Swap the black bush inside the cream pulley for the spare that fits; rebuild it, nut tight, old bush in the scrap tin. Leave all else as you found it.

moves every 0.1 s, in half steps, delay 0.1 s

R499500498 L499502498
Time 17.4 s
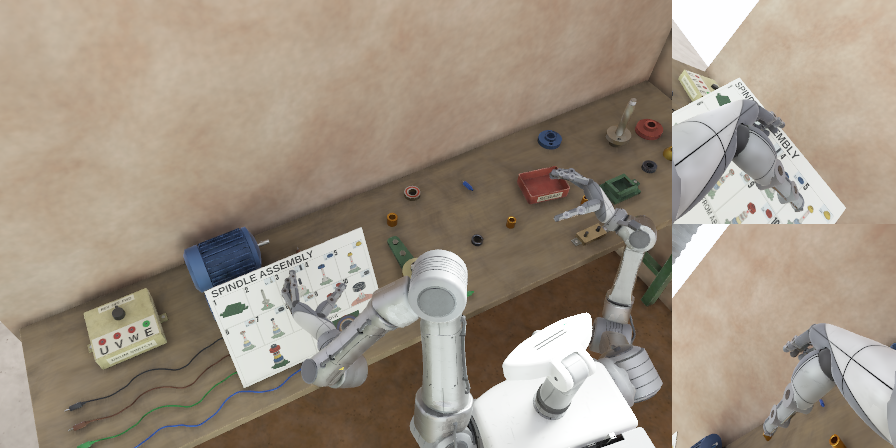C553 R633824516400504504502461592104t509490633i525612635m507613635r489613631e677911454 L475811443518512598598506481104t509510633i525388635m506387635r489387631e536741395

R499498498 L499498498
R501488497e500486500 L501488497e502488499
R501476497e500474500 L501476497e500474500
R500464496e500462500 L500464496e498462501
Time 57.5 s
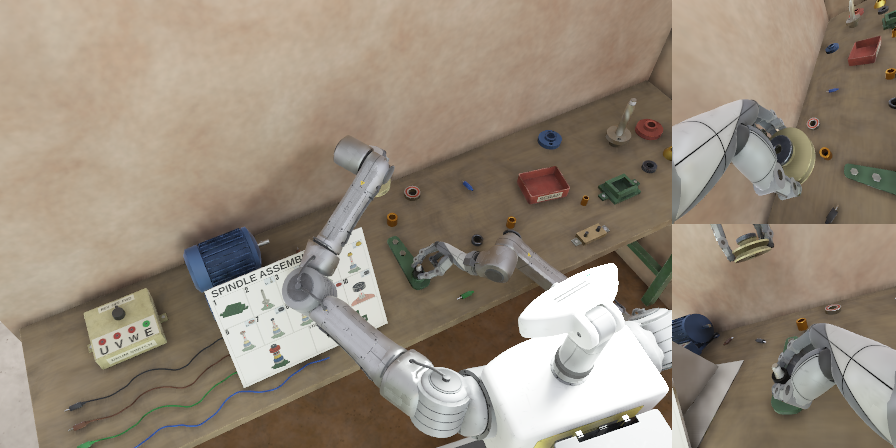C553 R542869487423561480475500597018t516533633i526566635m507568635r489544568e663876448 L512820529500600500462500408079t511496634i525401636m506402636r489406631e472804430

Rt502525491r500500497 Lt499464496m501511499
Rt502524492i498487496r500500497 Lt499464496r502505500
Rt501522492i498488496m500487495r500501497 Lt499464496
R501498497t501520494i498489497m500488496r500501497 Lt499464496r501505500
R501480497t501518494i498491497m500490496r500501497 Lt499464496
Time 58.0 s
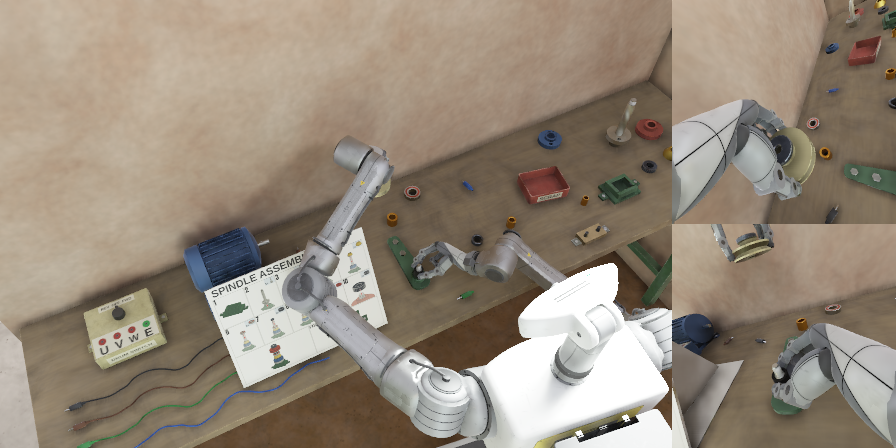C553 R542869487423561480475500597018t516532634i526566635m507568635r489544564e663876448 L512820529500600500462500408079t511496634i526401636m507402636r489406631e472804430

R501460497t500516495i498492497m499490496r500501497 Lt499464496
R501448497t500514496i499493498m499492497 L502494495t499464496
R504442498t500513496r500501499 Lt499464496
R513440505500502500500t500514496m500491497r500501499e489478531 Lt499464496
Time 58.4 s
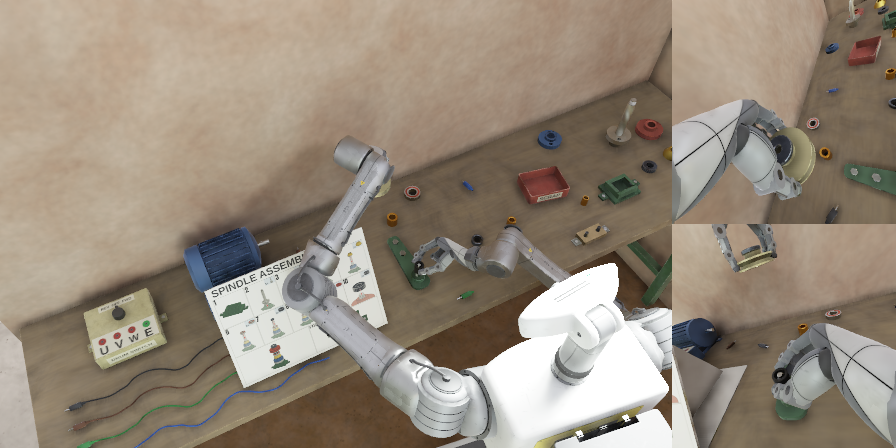C553 R542860488423560480475500597019t516532634i526566635m506568635r489545561e662873453 L512820529500600500462500408079t511496634i526401636m507402636r489406631e472804430

R525442518501502497500t500515496e498474531 Lt499464496
R550466540501504493500t500516496e523472529 Lt499464496
R572488556501506491500t500516496e550470525 Lt499464496
R584502564500508489500t500515496e560472518 L504496498t499464496
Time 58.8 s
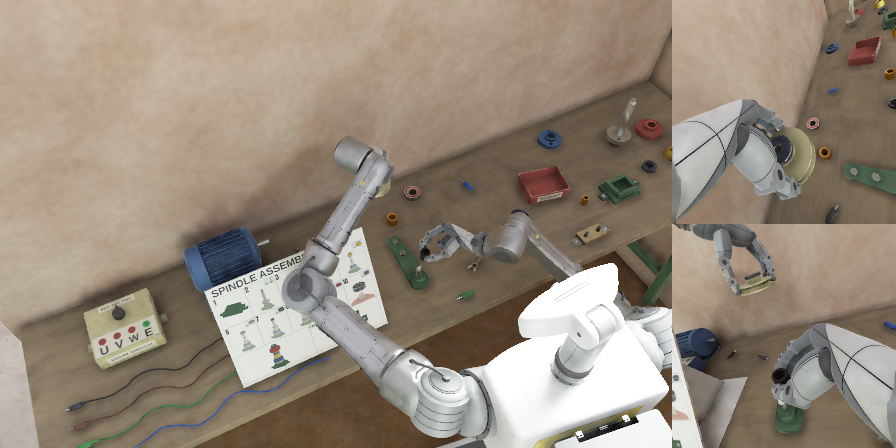C553 R550851494425563482477500597019t515531634i526566635m507568635r489546560e666867458 L512820529500600500462500408079t511496634i526401636m507402636r489406631e472804430

R586502565502508488500t500514496i499494498m499492497e559470516 Lt499464496
R585502566502508488500t500513496i499495498m499493497e557470513 Lt499464496
R585502566502508488500t499512497e554470510 Lt499464496
R585504566502510488500t499512497m500493497e551470509 Lt499464496
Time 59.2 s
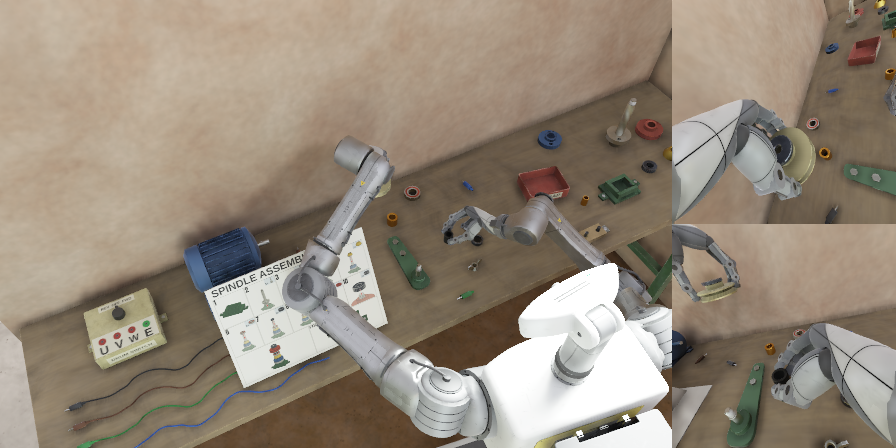C553 R568852509429569487483501598019t515531634i526566635m506568635r489546560e679861461 L512820529500600500462500408079t511496634i526401636m507402636r489406631e472804430

R584504564502510488500t500514496i499494499m500492497e547470508 Lt499464496
R582504565502508488500t500516495i499494498e544468507 Lt499464496
R582502565502508488500t500517495i499493498m500491496e540468507 Lt499464496
R583502567502510488500t500516496e536468509 Lt499464496
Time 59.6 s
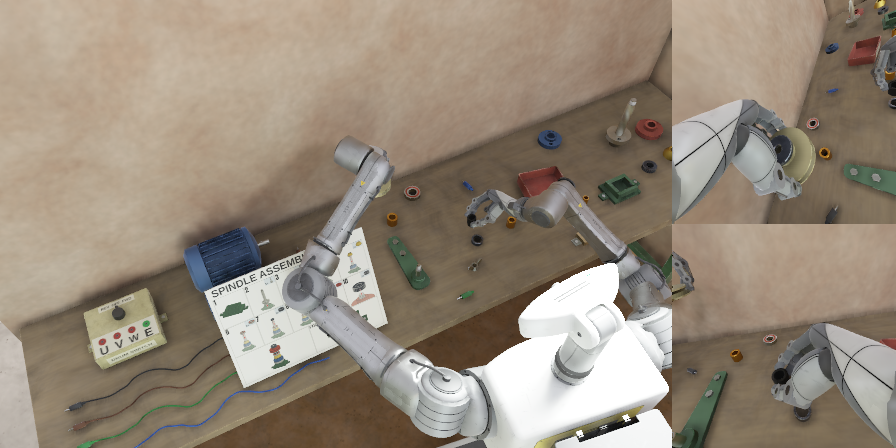C553 R585853523435575491489502599019t515531634i526566635m507568635r489546560e689855462 L512820529500600500462500408079t511496634i526401636m507402636r489406631e472804430

R583504567502510488500t499515495e534468507 Lt499464496
R582504565502508488500t499515496m499491497e529468507 Lt499464496
R584502564502508488500t499515496e525468509 Lt499464496r501505500
R584502564501510487500t499516496e522470510 Lt500464496
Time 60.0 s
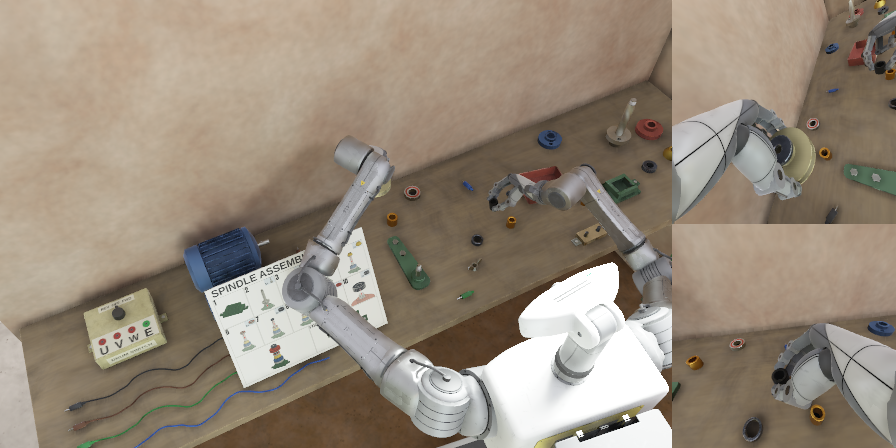C553 R603854538441580496495502600019t515531634i526566635m507567635r489546560e696848463 L512820529500600500462500408079t511496634i526401636m507402636r489406631e472804430

R582502565502510488500t499516496 Lt500464496
R582502565503508488500t499515496i499495499m500492497 Lt500464496i497522500
R582502565503508488500t499514496 Lt500464496
R579502564502510488500t499512497i499495499m500493497e504472516 Lt500464496
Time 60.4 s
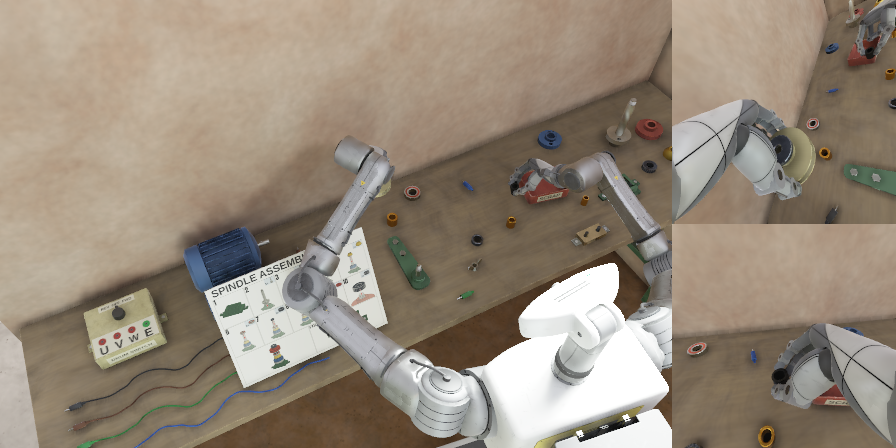C553 R621854553448585500501501600019t515531634i526566635m507567635r489546560e700841465 L512820529500600500462500408079t511496634i526401636m507402636r489406631e472804430

R573502558502510488500t499511497i499496499e500476515 Lt500464496
R558504545502506490500t499510498m500494498e498482512 Lt500464496
R539500529501504493500t498509498i499497499 Lt500464496
R521500513t498508498m500495498 Lt500464496
